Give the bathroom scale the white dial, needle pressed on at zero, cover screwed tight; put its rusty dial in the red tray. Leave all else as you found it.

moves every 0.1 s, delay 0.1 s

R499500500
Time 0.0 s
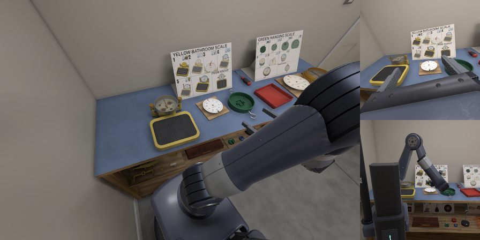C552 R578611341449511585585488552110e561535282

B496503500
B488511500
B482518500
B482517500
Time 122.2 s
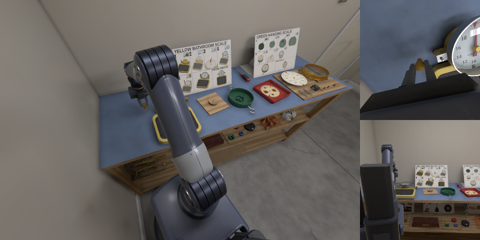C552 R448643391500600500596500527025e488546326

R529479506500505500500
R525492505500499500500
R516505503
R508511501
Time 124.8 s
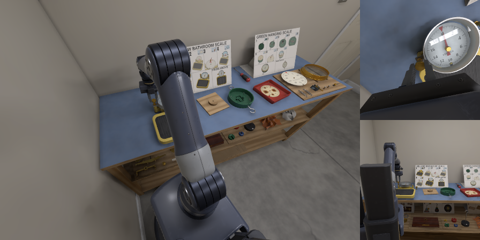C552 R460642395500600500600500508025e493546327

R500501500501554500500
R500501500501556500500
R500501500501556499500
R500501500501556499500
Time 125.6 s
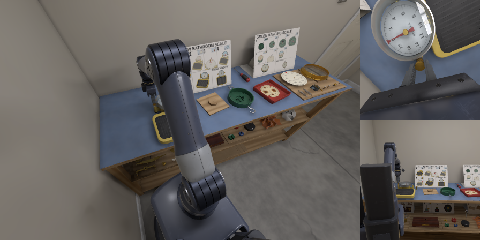C552 R460643394500600500511500401025e492546327

R500501500501556500500
R500501501502557499500
R500501501502556499500
R500501501502555500500
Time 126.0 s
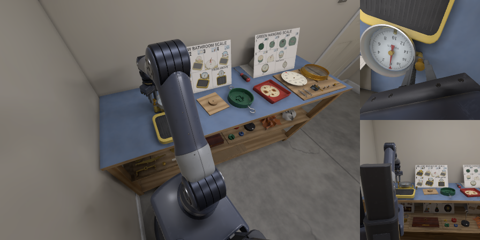C552 R460643394501600500433500425025e492546327

R500501501502556500500
R500501501501555500500
R500500501501555500500
R500500501502556499500
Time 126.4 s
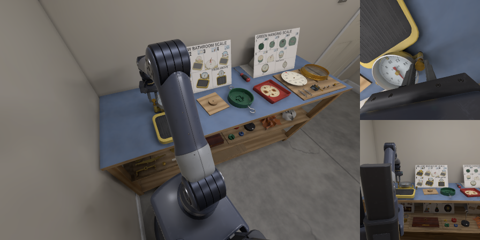C552 R460643394500600499400500510025e493546327

R500500501502555499500
R501500501501555499500
R501500501501556500500
R501500501501556499500
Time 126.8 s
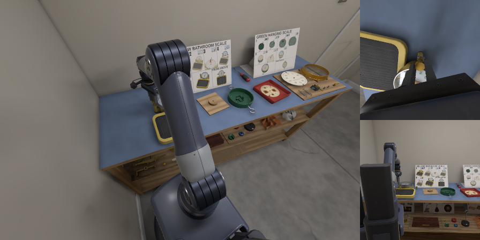C552 R460643394500600499440500580025e493546327

R501500501501556499500
R501500501502555499500
R501500500502556499500
R501500500502556500500
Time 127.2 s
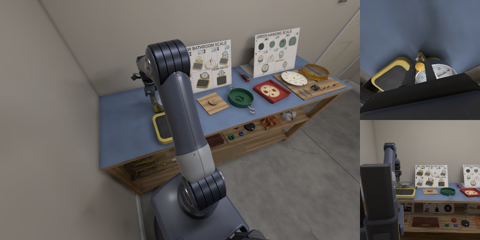C552 R460643394500600499519500598025e492546327

R501500500502555500500
R501500500501551499515
R501500500501533499508
R501500500501511500500
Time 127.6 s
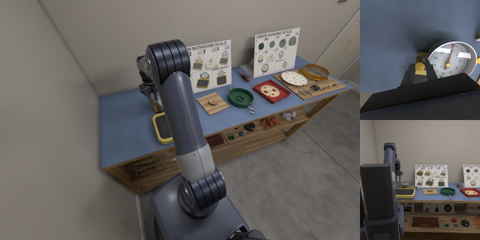C552 R460643395500600500577500563033e492546327

hold
R501499499500496500500
R500499499500476500500
R500499500500456500500
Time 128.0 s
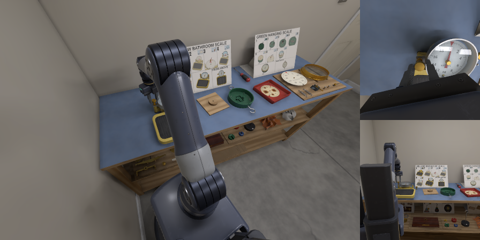C552 R460643395500600500568500573033e492546327

R501499500499447500500
R501499499499445500500
R501500499499445501500
R501500499499445501500
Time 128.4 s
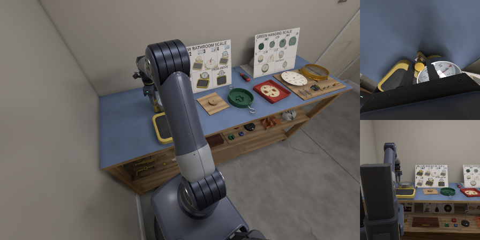C552 R460643395500600500494500600033e492546327

R501499500499445500500
R500499499499444500500
R500499499499445501500
R501500499499445501500
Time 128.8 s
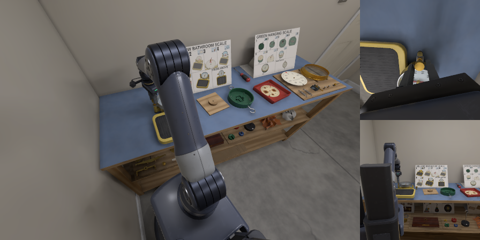C552 R460643394500600500428500570033e492546327

R501499500499445500500
R501499499500444500500
R501499499500446501500
R501499499499445500500
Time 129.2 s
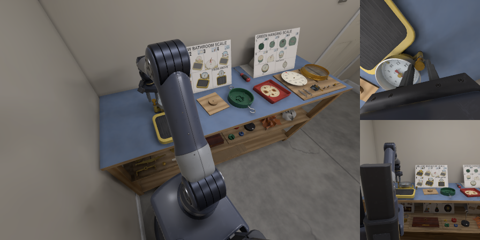C552 R460643394500600500401500485033e493546327

R500499500499444500500
R500500500499444500500
R501500499499446500500
R501499499499445500500
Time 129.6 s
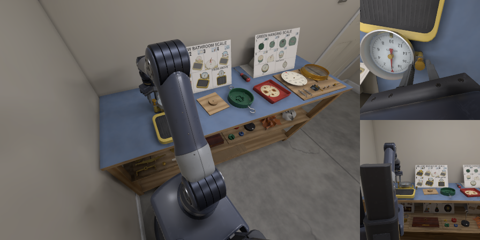C552 R460643395500600500446500416033e492546327

R501499499499445501500
R501499500499445501500
R501500500500446500500
R500500499500445500500
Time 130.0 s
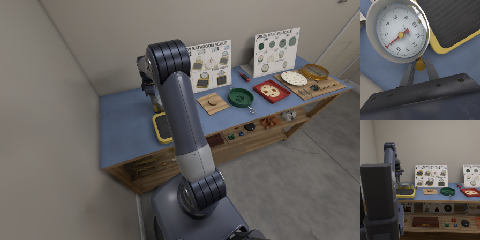C552 R460643395500600500515500401033e492546327

R500499499499445500500
R501499499499445500500
R501499499499444501500
R501499499499445501500
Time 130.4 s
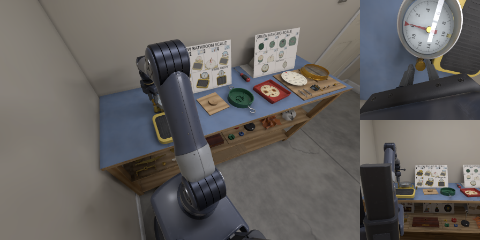C552 R460643394500600500583500444033e492546327

R501499500499445500500
R501499500500448500500
R501500499500468501500
hold
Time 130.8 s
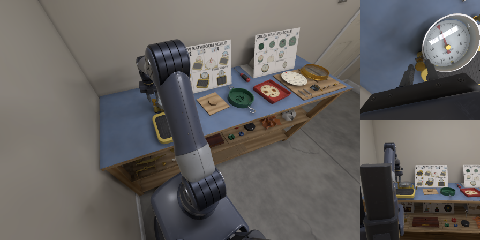C552 R460643395500600500598500518033e492546327

R500499500500499500500
R500499500500500500487
hold
hold
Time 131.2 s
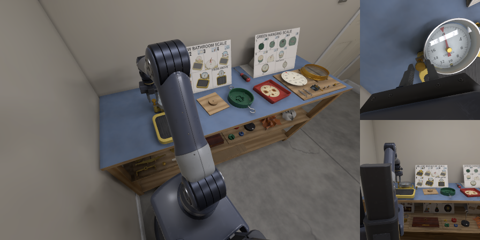C552 R460643395500600500598500522025e492546327

hold
hold
R501499499500500500493
R501499499500500500504
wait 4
R501499499500523500500
R501499499501546500500
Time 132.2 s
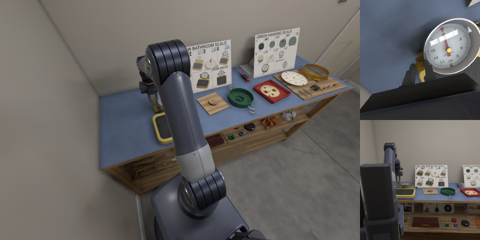C552 R460643395500600500600500509025e492546327

R501499499501555500500
R500499499501554499500
R500499499501554499500
R500499499501555499500
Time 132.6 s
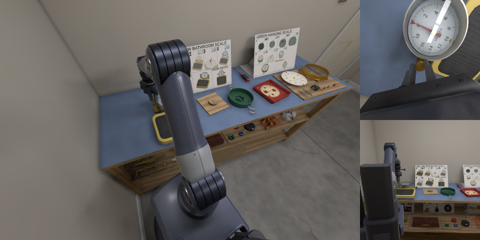C552 R460643395500600500574500432025e492546327

R500499499501555500500
R499499500501555500500
R499499500501555500500
R499499500501555500500
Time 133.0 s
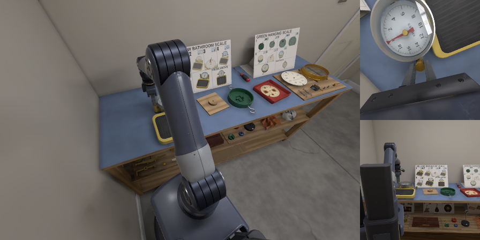C552 R460643394500600500510500400025e492546327

R499499500501555500500
R499499501502555500500
R499499501502556500500
R499499501502555500500
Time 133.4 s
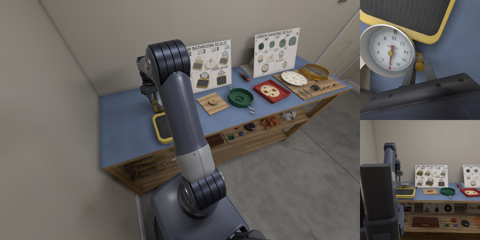C552 R460643394500600499433500425025e492546327

R499499501502555500500
R500499502502555499500
R500499502502555499500
R500499502502555499500
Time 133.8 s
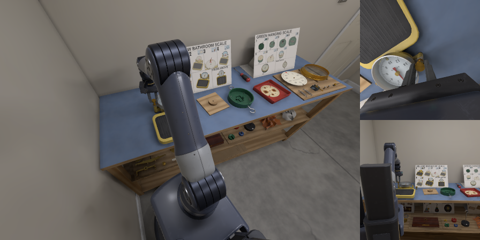C552 R460643394500600499400500500025e492546327

R500499502502555499500
R501499502502556499500
R501499501502555499500
R501499501502556499500
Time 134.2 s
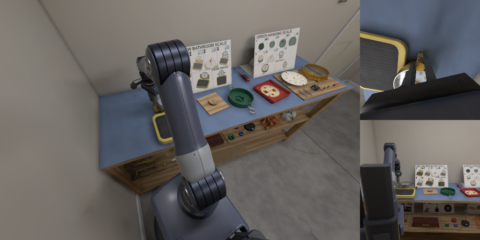C552 R460643394500600499432500573025e492546327

R501499501501555499500
R501499501501554500500
R502499501502556500500
R502499500502556499500
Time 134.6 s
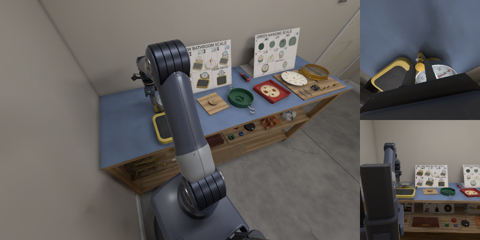C552 R460643394500600499508501600025e492546327

R502499500501555499500
R501500500501551499515
R501500500501532499509
hold
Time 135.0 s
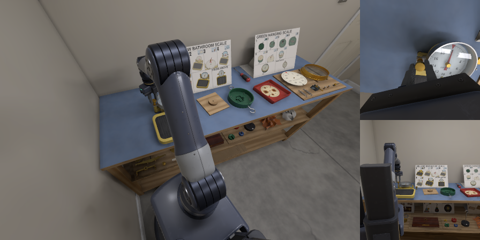C552 R460643395500600500577500563034e492546327

R501499499
R501499499500496500500
R501499499500477500500
R501499499500457500500
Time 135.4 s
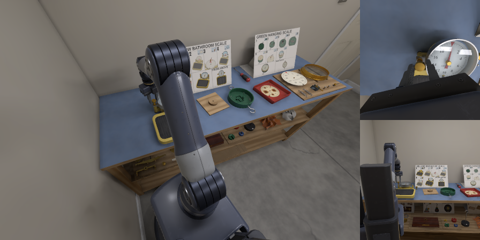C552 R460643395500600500573500568034e492546327

R501499499499447501500
R501499500499444501500
R501499500499445500500
R500499499499445500500
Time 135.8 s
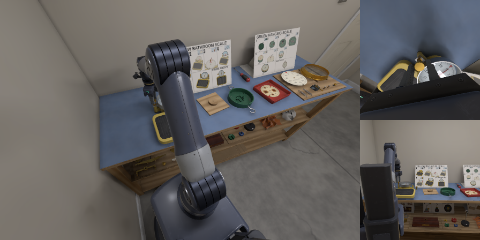C552 R460643395500600500493500600034e492546327

R500500499499445501500
R501500499499445501500
R501499500500445500500
R501499500500445500500
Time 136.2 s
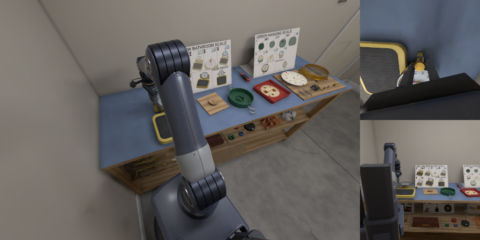C552 R460643395500600500422500563034e492546327

R501499499499444501500
R501499499499444501500
R500499499499445500500
R500499499499445500500
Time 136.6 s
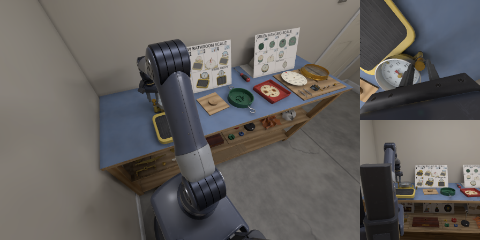C552 R460643394500600500400500494034e493546327

R501500500499445500500
R501500500499445500500
R501499499499445500500
R501499499500445501500
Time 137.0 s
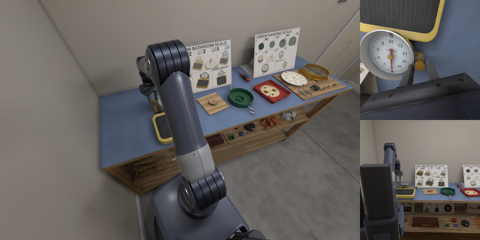C552 R460643395500600500437500422034e492546327

R501499499500445501500
R501499499499446500500
R500499500499445500500
R500500500499445500500
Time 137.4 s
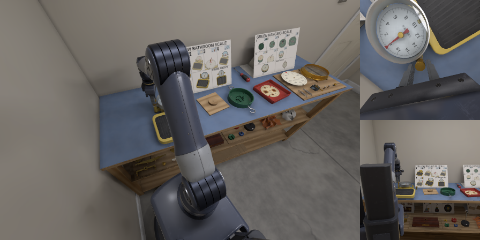C552 R460643395500600500525500403034e492546327

R501500499499445500500
R501499499499446501500
R501499499499446501500
R501499499500444501500
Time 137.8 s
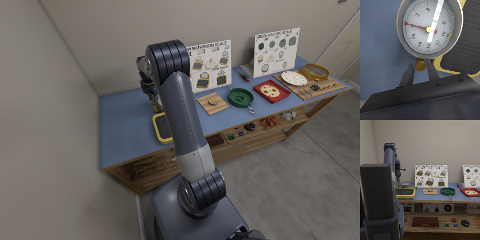C552 R460643395500600500583500444034e492546327

R500499499500445500500
R500499500500448500500
R501500500499468500500
hold
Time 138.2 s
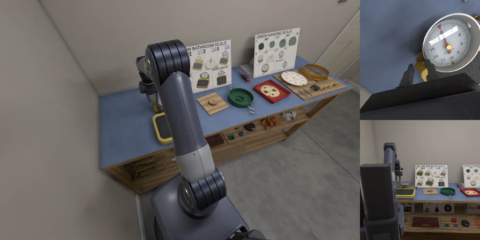C552 R460643395501600500598499521034e492546327

R501499499
R501499499501500501487
hold
R501499500500500500500
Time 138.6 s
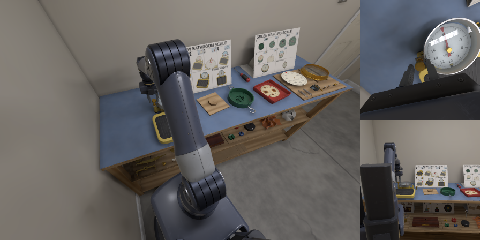C552 R460643394500600500598500522029e492546327

hold
R500499500
R500499500500501500493
R500499500500501500504
R500499500500500500500
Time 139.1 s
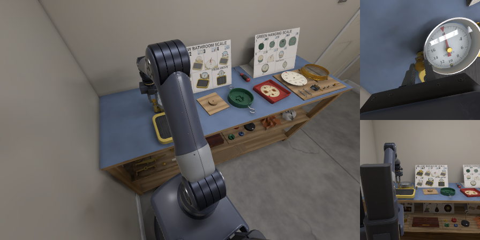C552 R460643394500600500598500522025e492546327

hold
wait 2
R501499500501523500500
R501499500501546500500
R500499500501554499500
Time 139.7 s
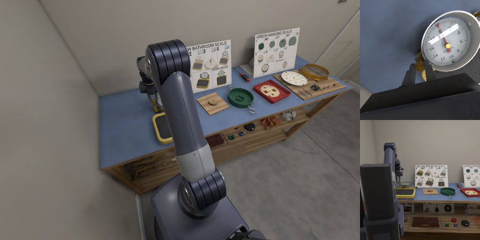C552 R460643394500600500599500489025e493546327

R500499500501556499500
R500499500501555499500
R500499500501555499500
R500499500501555500500
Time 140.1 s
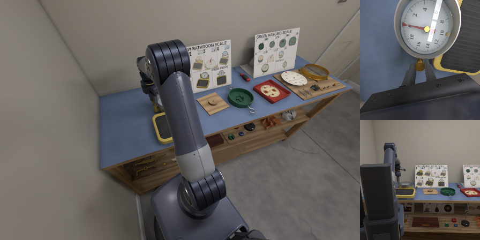C552 R460643394500600500566500425025e492546327

R500499500501554500500
R500499500501555500500
R500499500502555499500
R500499500502555499500
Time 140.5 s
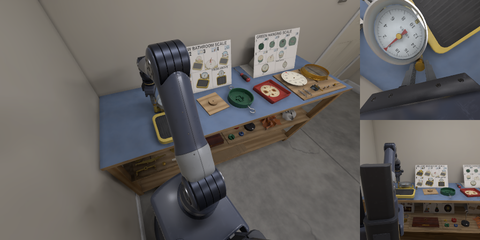C552 R460643394500600500479500402025e492546327

R500499500501555500500
R500499501501555500500
R500499501502555500500
R500499501502555499500
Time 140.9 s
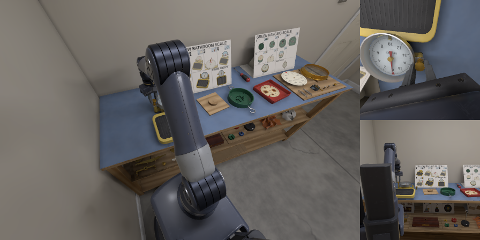C552 R460644394500600499413499450025e492546327

R500499501502554499500
R500499501502555499500
R500499501502555499500
R500499501501555499500
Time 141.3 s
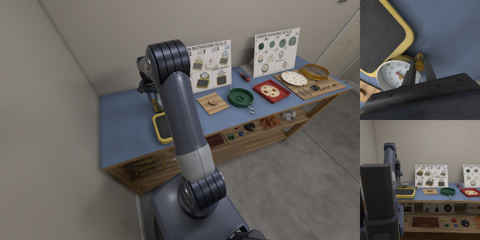C552 R460644394500600500405500530025e492546327

R500499501501556500500
R501499501502555499500
R501499501502555499500
R501499500501555499500
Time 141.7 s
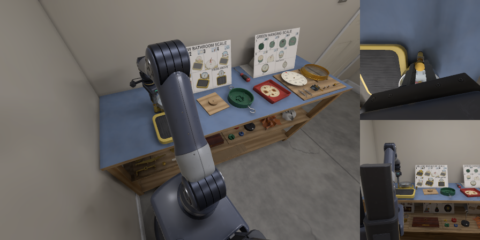C552 R460644394500600500459500591025e492546327

R501499500501554500500
R501499500502555500500
R501499500502556499500
R501500500501555499500
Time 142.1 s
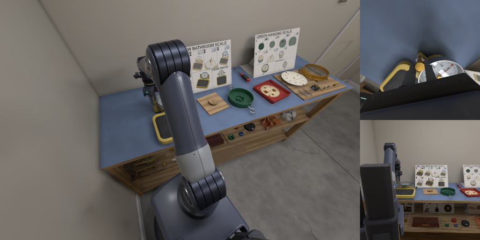C552 R460644394500600500529500596025e493546327

R501500500501552499514
R501500500501532499509
hold
R500499499
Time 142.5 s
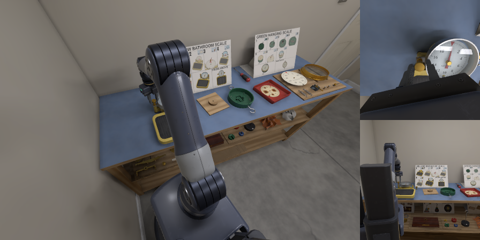C552 R460644395500600500578500562034e492546327

R500499499500496500500
R501499500500477500500
R501499500500456501500
R501499499499446501500
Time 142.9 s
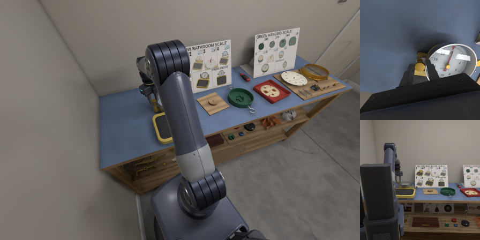C552 R460644395500600500561500579034e492546327

R501499499499445500500
R500500499500445500500
R500500499499444501500
R501499500499445501500
